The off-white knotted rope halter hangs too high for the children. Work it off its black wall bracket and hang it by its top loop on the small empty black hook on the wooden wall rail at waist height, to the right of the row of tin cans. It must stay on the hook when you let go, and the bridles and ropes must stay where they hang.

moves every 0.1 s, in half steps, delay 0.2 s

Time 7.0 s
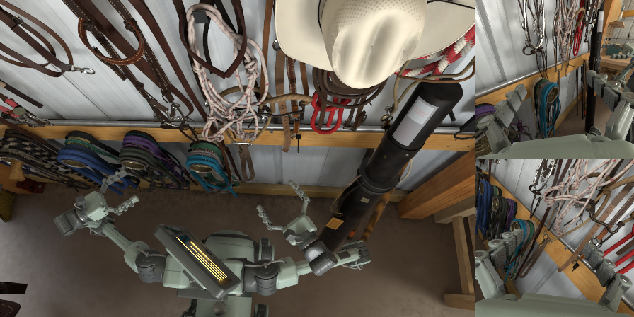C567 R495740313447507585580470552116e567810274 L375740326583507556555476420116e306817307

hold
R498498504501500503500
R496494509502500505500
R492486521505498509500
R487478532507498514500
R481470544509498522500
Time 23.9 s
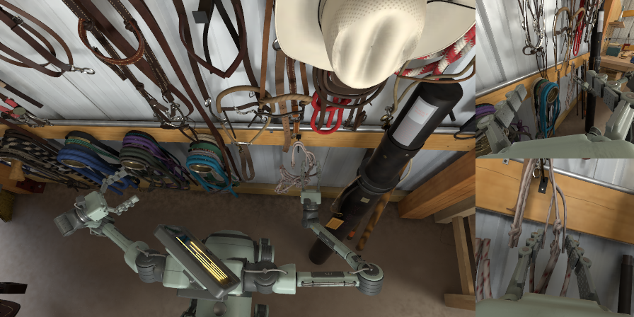C567 R534820365505459591600497493046e571796252 L375740326583507556555476420116e306817307

R497524501
R498512499
hold
hold
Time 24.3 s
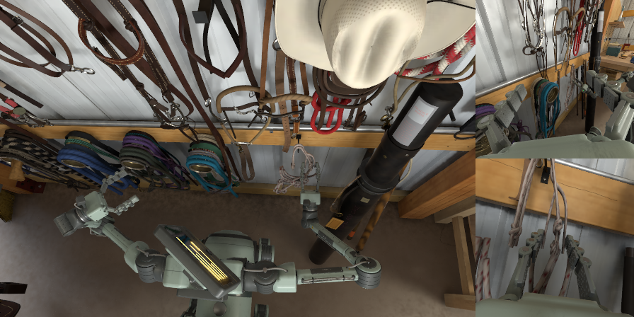C567 R533826365505458591600497493046e571798257 L375740326583507556555476420116e306817307

hold
hold
R502500501500500500519
R504502500
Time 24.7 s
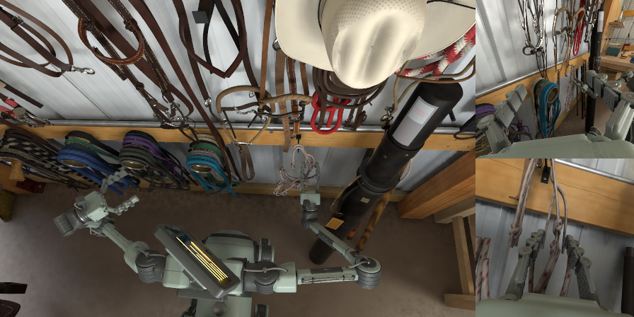C567 R533826365505459591600497493046e571798257 L375740326583507556555476420116e306817307

R506502501500502500539
R512502499
R512502497499500502540
R514502498
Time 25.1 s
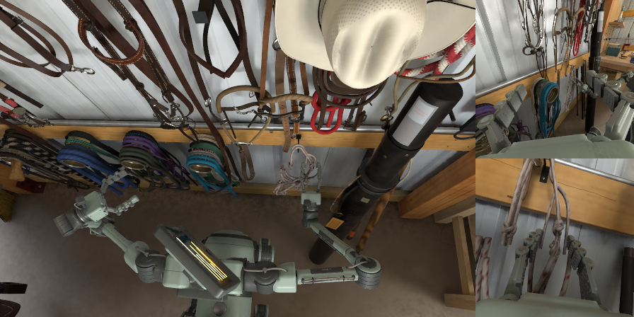C567 R535826365505458591600497493063e571798256 L375740326583507556555476420116e306817307

R511500501500500500522
hold
R501498498
R499498488
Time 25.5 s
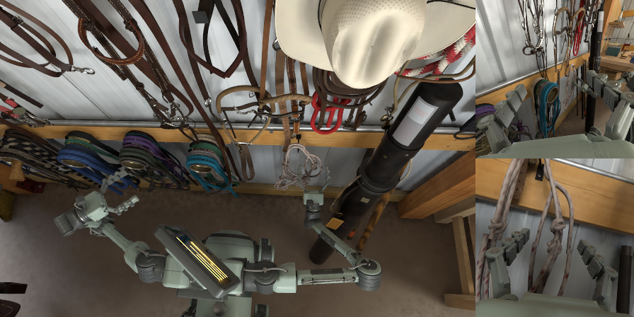C567 R537827365505459591600497493098e571798255 L375740326583507555555476420116e306817307

R496500476
R491500454
R485500433
R480500415
